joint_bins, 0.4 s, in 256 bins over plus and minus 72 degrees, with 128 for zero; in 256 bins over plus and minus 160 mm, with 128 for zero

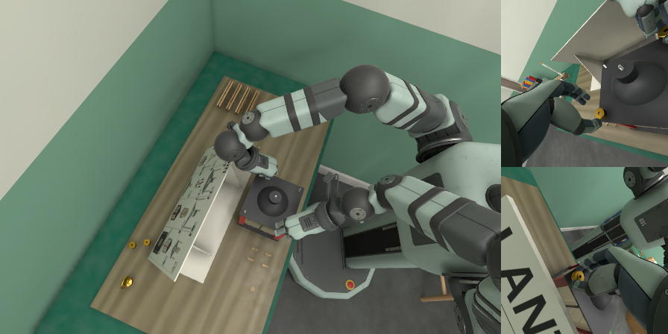R joints 122 -4 10 65 -19 -93 -150, 496 -123 201, 2 0 -100, -100 -1 -2, 14, tips 12 26 105, 20 52 105, 5 53 105, -9 36 46. L joints 150 -11 54 125 57 -5 54, 420 35 222, 6 3 -100, -93 -36 -7, 39, tips 13 -14 104, 20 -66 105, 6 -66 105, -8 -34 55. Torso joints 727. Base. Camera 572 147 880, -6 -38 -92, -100 -5 8

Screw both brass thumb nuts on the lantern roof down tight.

127 128 127 127 128 128 128 2 128 128 128 128 128 128 128 128 128 128 128 128 128 128 128 128 128 128 128 125 128 128 128 128 128 128 128 128 128 128 128 128 128 128 128 128
